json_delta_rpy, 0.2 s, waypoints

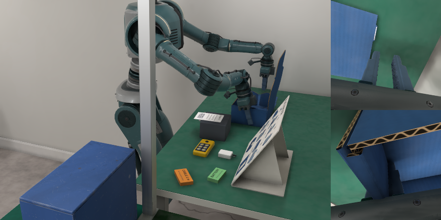R 487 -90 22, 30 -7 -95, 23 97 0, 9. L 568 336 40, 0 0 -100, 22 97 0, 22. Base. Camera 382 -1747 753, -15 91 -39, 99 17 0

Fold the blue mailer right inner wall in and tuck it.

{"right": {"position": {"x": -0.4, "y": -2.5, "z": -9.7}, "rotation": {"roll": -1.0, "pitch": -2.2, "yaw": 0.3}, "grip": 0.06}, "left": {"position": {"x": 0.7, "y": -0.3, "z": 0.4}, "rotation": {"roll": 0.1, "pitch": -0.1, "yaw": -0.2}}, "base": {"forward": 0.0, "left": 0.2, "turn_left": 0.0}}
